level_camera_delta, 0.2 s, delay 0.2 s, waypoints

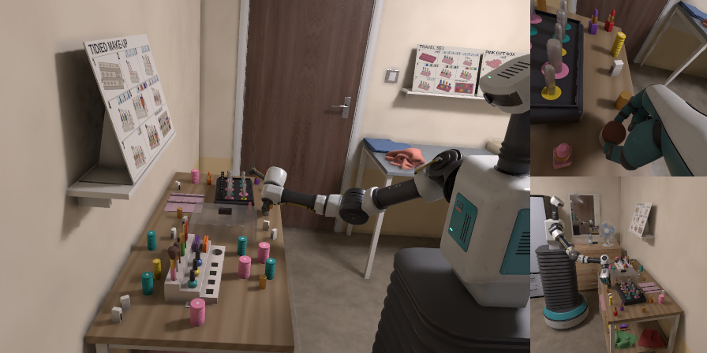R 63 718 1374, -24 97 10, 40 0 92, 17, tips 15 24 124, 16 68 125, 6 44 72, -10 40 64, -21 39 58. Base. Camera 751, 3 39 92, 100 -8 0

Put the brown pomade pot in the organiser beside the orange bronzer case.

R499439497501501501486t501511497i501489497m500500497r500500495l501501497 B500500500
